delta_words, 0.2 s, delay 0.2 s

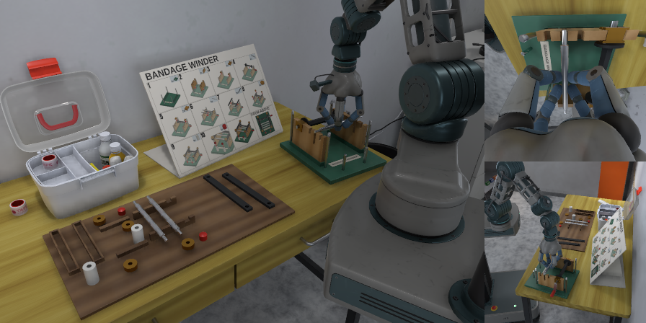R 277 508 1048, 4 100 3, 28 -4 96, 19, tips 0 -20 156, 18 0 156, 0 18 156, -19 0 156. Base. Camera 624, 0 52 85, 100 0 0

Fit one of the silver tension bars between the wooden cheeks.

R left 3 down 3 near 2 close 15t500504498i492500496m500492496r508500496 B500500500
